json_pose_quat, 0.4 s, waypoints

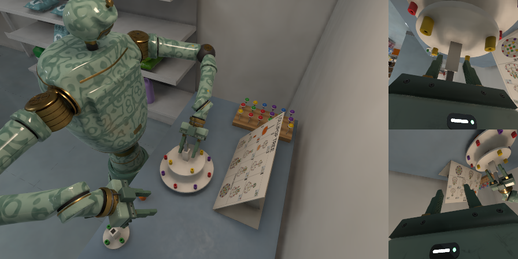R 436 -319 286, 46 53 -71, -75 66 1, 50. L 415 -26 153, 0 -73 -68, 100 2 -2, 50. Base. Camera 658 -499 892, -27 61 -74, 91 41 1
{"right": {"position": [0.436, -0.319, 0.286], "rotation": [0.347, -0.378, 0.843, 0.159], "gripper": 0.050}, "left": {"position": [0.415, -0.026, 0.153], "rotation": [0.280, 0.640, 0.656, -0.287], "gripper": 0.050}, "base": [0.000, 0.000, 0.000]}

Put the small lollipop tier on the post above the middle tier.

{"right": {"position": [0.436, -0.318, 0.287], "rotation": [0.347, -0.379, 0.843, 0.160]}, "left": {"position": [0.415, 0.005, 0.203], "rotation": [0.279, 0.641, 0.653, -0.289]}}
